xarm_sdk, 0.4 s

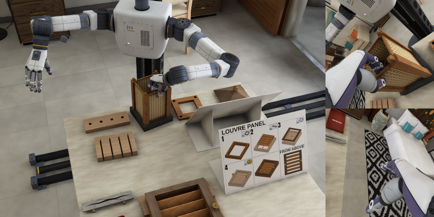R 668 -272 1132, 0 0 -100, 100 0 0, 96, tips 15 -12 123, 21 106 124, 4 106 125, -13 107 122, -28 104 102. L 458 175 972, 11 -26 -96, 75 66 -9, 13, tips 15 -33 124, 24 -61 125, 7 -61 125, -10 -41 64, -22 -40 57. Base. Camera 1735 462 2125, -71 -14 -69, -21 98 2
right.set_servo_cartesian([668.0, -272.4, 1131.6, -180.0, 0.0, 90.0])
right.set_gripper_position(850)
right.move_thumb(15.0, -12.1, 123.1)
right.move_index(21.1, 105.7, 124.2)
right.move_middle(4.0, 106.3, 125.3)
right.move_ring(-12.5, 106.7, 121.6)
right.move_little(-28.1, 104.4, 102.2)
left.set_servo_cartesian([457.6, 174.5, 972.1, -174.5, 15.8, 133.0])
left.set_gripper_position(117)
left.move_thumb(15.0, -32.7, 124.0)
left.move_index(24.0, -61.1, 125.0)
left.move_middle(6.6, -60.8, 125.0)
left.move_ring(-10.3, -41.2, 63.6)
left.move_little(-22.1, -40.3, 57.2)
base.move(0.0, 0.0, 0.0)

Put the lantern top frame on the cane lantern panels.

right.set_servo_cartesian([667.8, -272.5, 1131.6, -180.0, 0.0, 90.0])
right.move_thumb(14.9, -12.0, 123.1)
left.set_servo_cartesian([445.6, 187.6, 1021.2, -174.9, 14.9, 138.0])
left.set_gripper_position(141)
left.move_thumb(15.0, -30.7, 124.0)
left.move_index(24.0, -62.7, 125.0)
left.move_middle(6.6, -62.9, 125.0)
left.move_ring(-10.3, -40.5, 65.2)
left.move_little(-21.8, -39.6, 58.6)
